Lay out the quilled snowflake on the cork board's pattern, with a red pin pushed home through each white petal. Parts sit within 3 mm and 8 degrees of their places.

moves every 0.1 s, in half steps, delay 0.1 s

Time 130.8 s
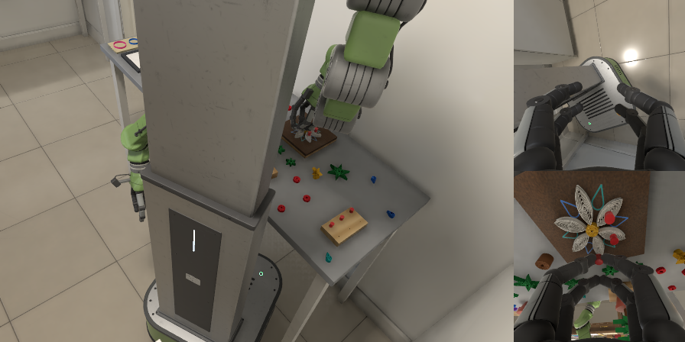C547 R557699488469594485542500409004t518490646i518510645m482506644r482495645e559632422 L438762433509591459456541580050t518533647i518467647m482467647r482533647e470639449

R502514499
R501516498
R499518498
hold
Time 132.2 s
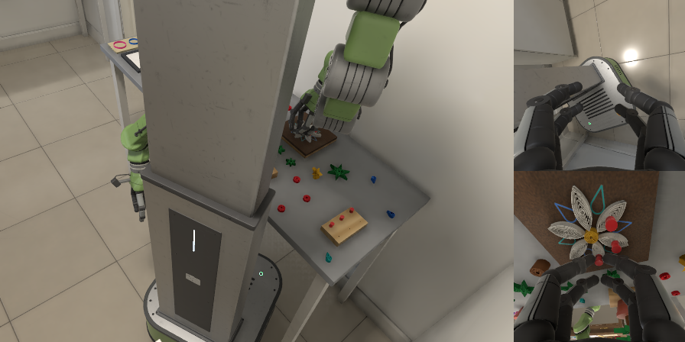C547 R557704488469594485542500409013t518486646i518514646m482510645r482491645e559633423 L438762433509591459456541580050t518533647i518467647m482467647r482533647e470639449

R500484500m500505501r500494501
R501476498i500502500m500505501r500494501
R504472491499502502500t500499501i500502501m500504501r500495501
R513470482498510507500m500503501
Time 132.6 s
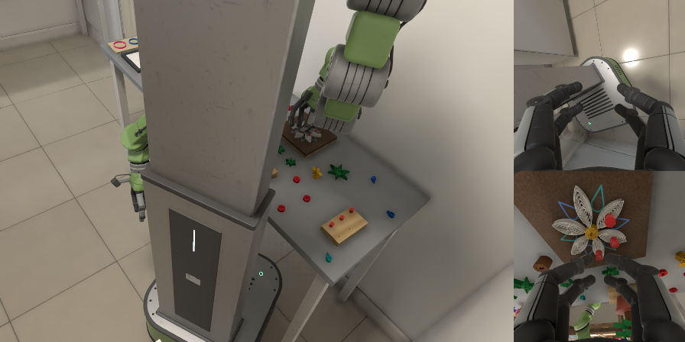C547 R557700487469594485542500409016t518484646i518516646m482515646r482485646e559632422 L438762433509591459456541580050t518533647i518467647m482467647r482533647e470639449

R528468467496522514500
R543462454495536518500
R557452446494550516500
R563438446497556511500
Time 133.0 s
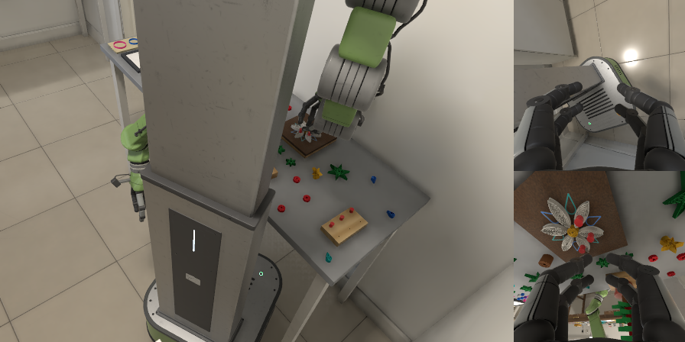C547 R564692480457590491522501402019t518483647i518518647m482517646r482483646e560632417 L438762433509591459456541580050t518533647i518467647m482467647r482533647e470639449

R565428452497558505500
R561426459498554499500
R556432469498548492500
R544446479496536493500
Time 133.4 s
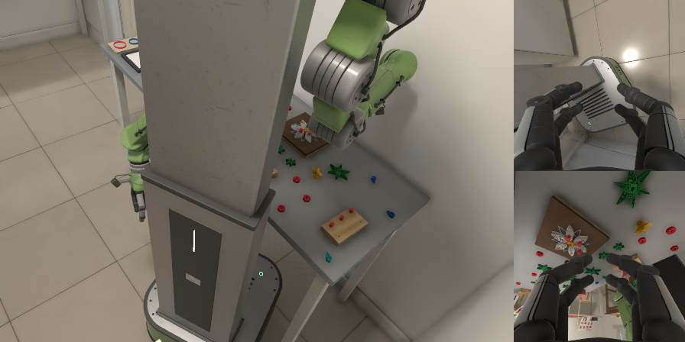C547 R579675470456589511477501403019t518483647i518518647m482517646r482483646e555628407 L438762433509591459456541580050t518533647i518467647m482467647r482533647e470639449

R530466487496522495500
R519484492496512495500
hold
hold
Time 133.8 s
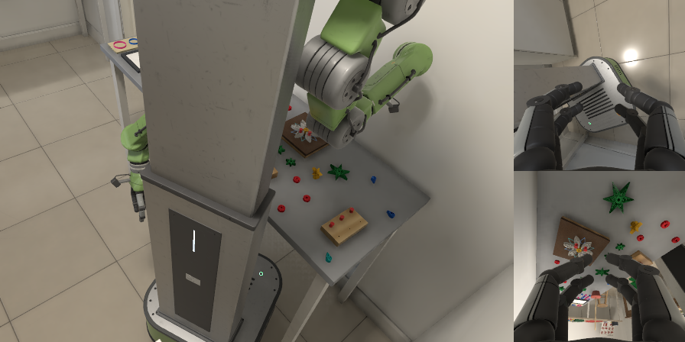C547 R584671469460591515466500406019t518483647i518518647m482517646r482483646e555627406 L438762433509591459456541580050t518533647i518467647m482467647r482533647e470639449

R500500500500500500500
hold
B498502499
B490510498
B481520496
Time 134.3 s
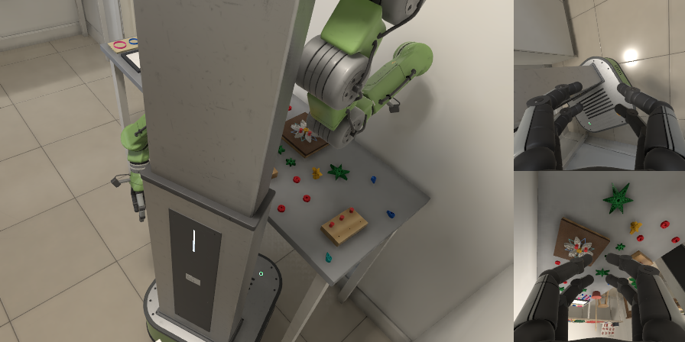C547 R584671469460591515465500406019t518483647i518518647m482517646r482483646e554627406 L438761433509591459456541580050t518533647i518467647m482467647r482533647e470639449

B477524496
B482518497
hold
Rt501499500
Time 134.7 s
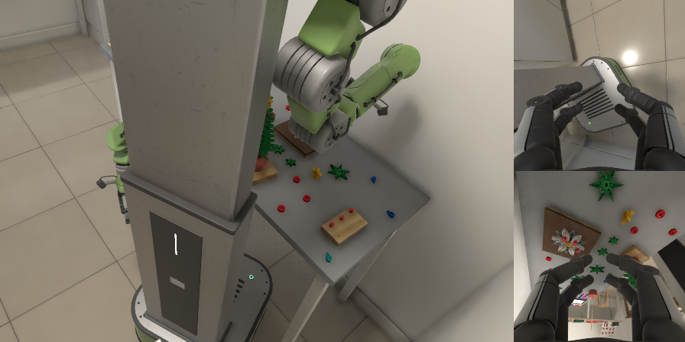C547 R572670463461591515464500407019t518483647i518518647m482517646r482483646e543627402 L426762430509591459457541581050t518533647i518467647m482467647r482533647e459639445

hold
hold
hold
hold
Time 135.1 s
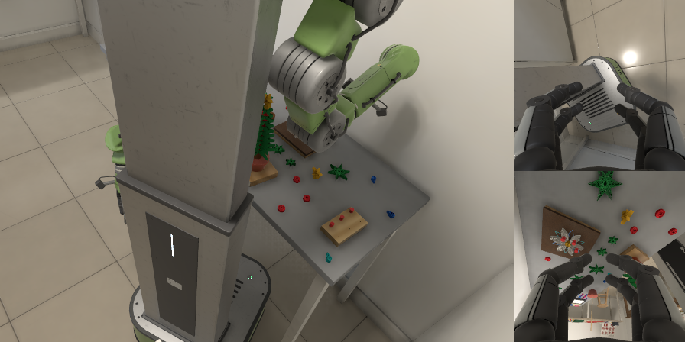C547 R575672464460590515464500407020t519482647i518518647m482517646r482483646e544627402 L428761430508591459457541581050t518533647i518467647m482467647r482533647e460639445

hold
hold
hold
hold
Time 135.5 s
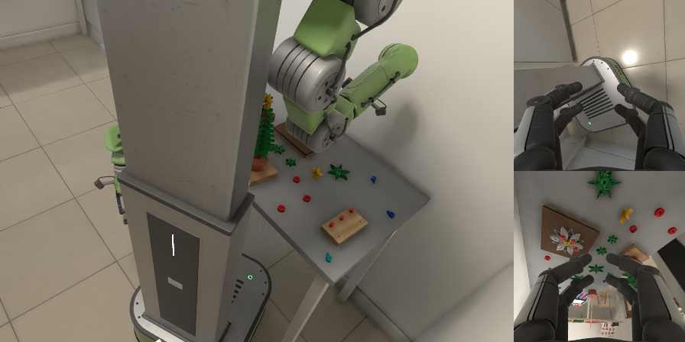C547 R573671464461591515464500407020t519482647i518518647m482517646r482483646e543627402 L426762430509591459457541581050t518533647i518467647m482467647r482533647e459639445

R504492499499506498500
R500482494496516493500
R499486484490534482500
R505502474484552474500
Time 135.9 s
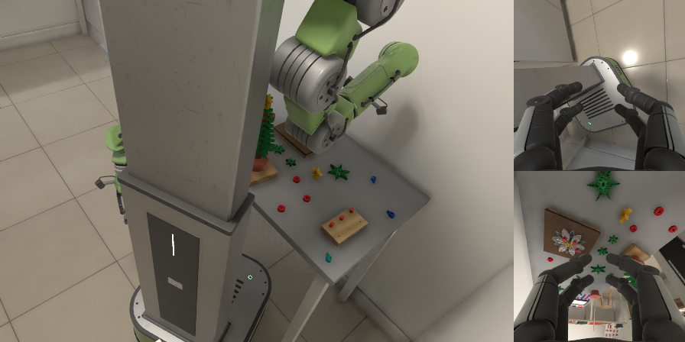C547 R573669463464592516459500409020t519482647i518518647m482517646r482483646e542627400 L427761430508591459457541581050t518533647i518467647m482467647r482533647e459639445

R522530462479562473500
R542556454477564473500
R558574445479550479500
R566582436484528488500
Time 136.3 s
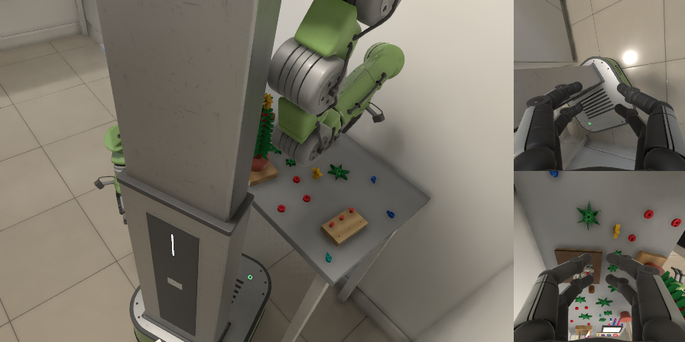C547 R579675456489599512425500434020t519482647i518518647m482517646r482483646e535631393 L426762430509591459457541581050t518533647i518467647m482467647r482533647e459639445

R564584422492504494500
R553578407500482500500
R533562394506460505500
R514546387509444510500
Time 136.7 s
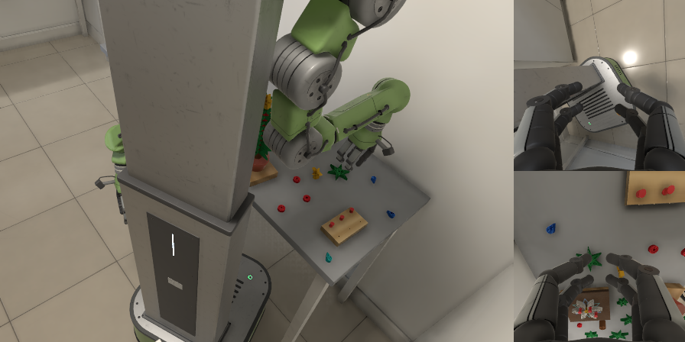C547 R592692439494600507421499438020t519482647i518518647m482517646r482483646e530633394 L427761430509591459457541581050t518533647i518467647m482467647r482533647e459639445

R494530391510438512500
R482516405509440510500
R480508433505456509500
R485504458502472506500
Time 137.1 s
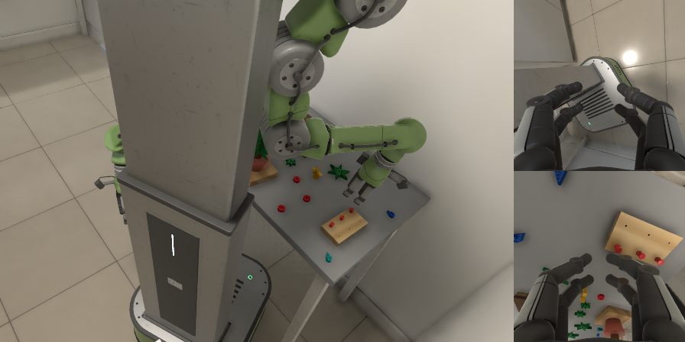C547 R591700415482598510456501410020t519482647i518518647m482517646r482483646e526631401 L427762430509591459457541581050t518533647i518467647m482467647r482533647e459639445

R492502480499486504500
hold
hold
hold
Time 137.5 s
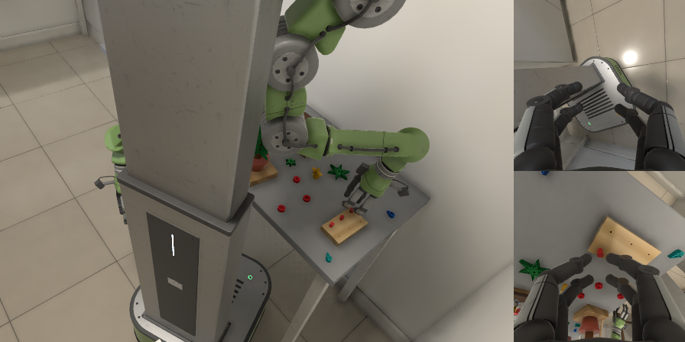C547 R590700411478597508464500407020t519482647i518518647m482517646r482483646e527631402 L427762430509591459457541581050t518533647i518467647m482467647r482533647e459639445

hold
hold
R499500502
hold
hold
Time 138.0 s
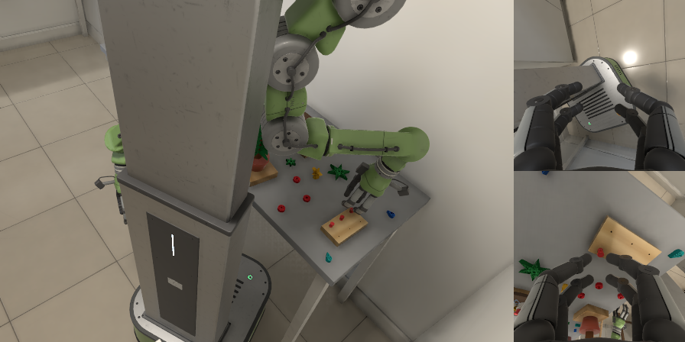C547 R589700412478597508464499407020t519482647i518518647m482517646r482483646e527631402 L427762430509591459457541581050t518533647i518467647m482467647r482533647e459639445

hold
R495512497501500498500
R491524497
R491528498
R496526499
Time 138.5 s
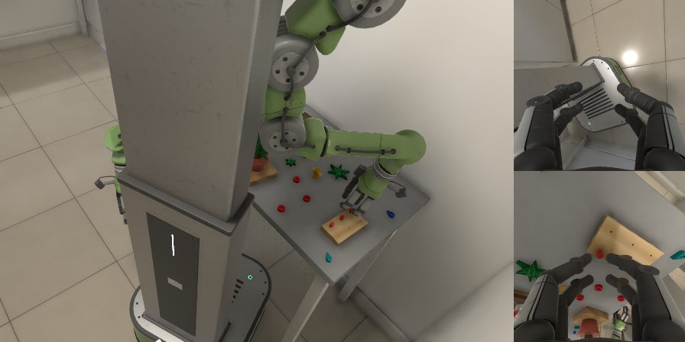C547 R588703411479597508464500407020t519482647i518518647m482517646r482483646e525631402 L427762430509591459457541581050t518533647i518467647m482467647r482533647e459639445

R500518500
hold
R500500500
hold
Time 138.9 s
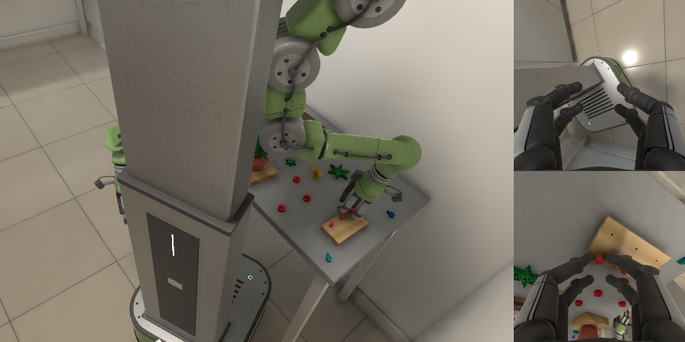C547 R588706411479597508464500407020t519482647i518518647m482517646r482483646e525632402 L427762430509591459457541581050t518533647i518467647m482467647r482533647e459639445

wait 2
Rt500505500i500495500m500496500r500504500
hold
Rt500505500i500495500m500495500r500504500
Rt500505500i500495500m500495500r500504500
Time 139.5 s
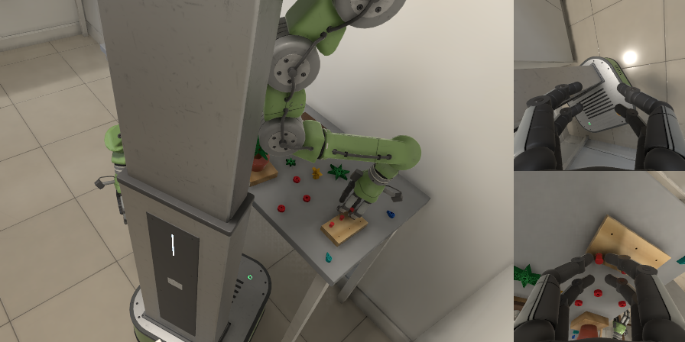C547 R588706411479598508464500407013t519486647i518515647m482515646r482485646e525632402 L427762430509591459457541581050t518533647i518467647m482467647r482533647e459639445

Rt500502499i500498499m500498499r500501499
Rt500505498i500493497m500494498r500506498
Rt500508497i500488495m500490496r500510496
Rt500506498i500491497m500493498r500507498
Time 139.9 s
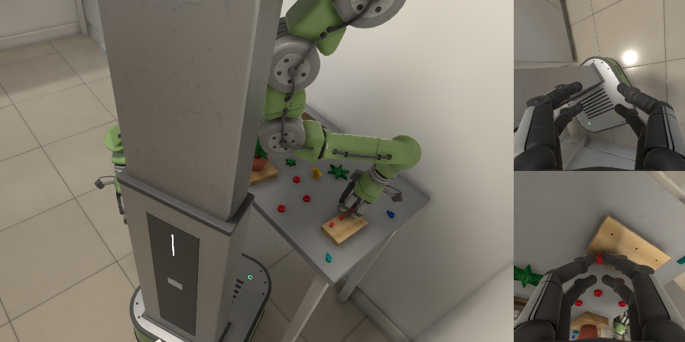C547 R588706411479598508464500407007t519489646i518511646m482510646r482489645e525632402 L427762430509591459457541581050t518533647i518467647m482467647r482533647e459639445

Rt500506498i500491497m500496498r500505498
Rm500496498
hold
Rt500507497i500491496
Rr500505498
R500492500i500490496m500495498
R500480500
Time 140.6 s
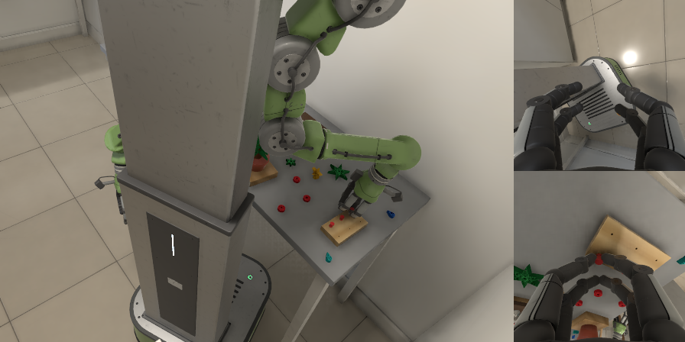C547 R588706411479598508464500407005t519490646i518510646m482506644r482493644e525632402 L427762430509591459457541581050t518533647i518467647m482467647r482533647e459639445

R501472502r500505498
R500470506500498500500t500508497r500506498
R499474523501496502500i500489496m500494498
R499480551501494504500
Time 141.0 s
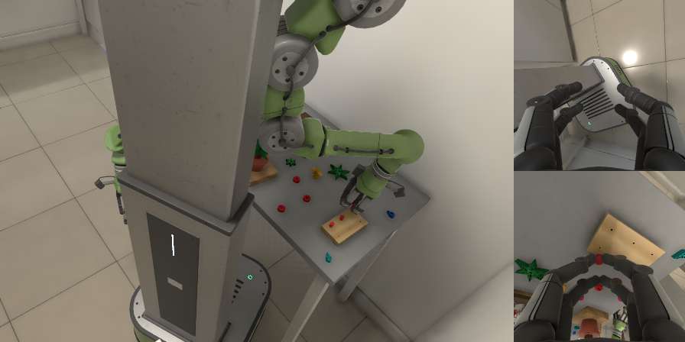C547 R588701412480598508465500406004t519490646i518510646m482506644r482494644e525631402 L427762430509591459457541581050t518533647i518467647m482467647r482533647e459639445

R493484580502492506500i500488495m500494497r500506497
R490482603502488506500t500508496m500493496
R484482618503484503500m500494497
R475482623503482503500
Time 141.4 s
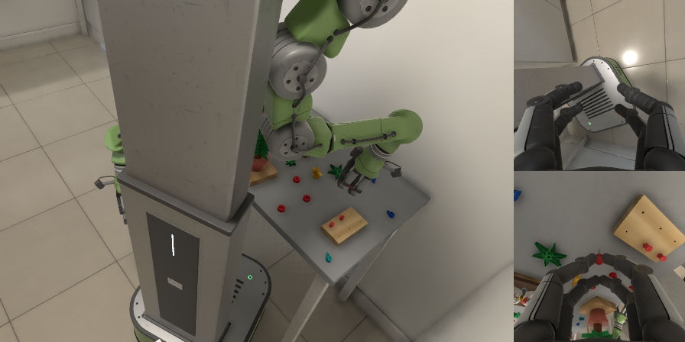C547 R586697428476597507471500404004t519490646i518510646m482506644r482494644e529631398 L427762430509591459457541581050t518533647i518467647m482467647r482533647e459639445

R466482623503480503500
R463482620502478501500
R458484617502478499500
R451486615501478498500
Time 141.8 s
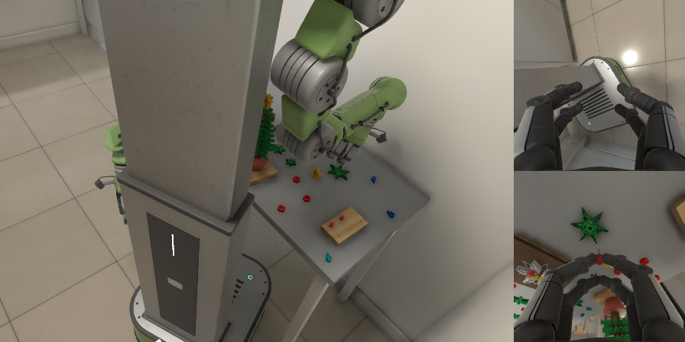C547 R580693454474597503486499401004t519490646i518510646m482506644r482494644e540633399 L427762430509591459457541581050t518533647i518467647m482467647r482533647e459639445

R449486616501476498500
R449488614501476498500
R449492614503478497500
R452498611504480499500
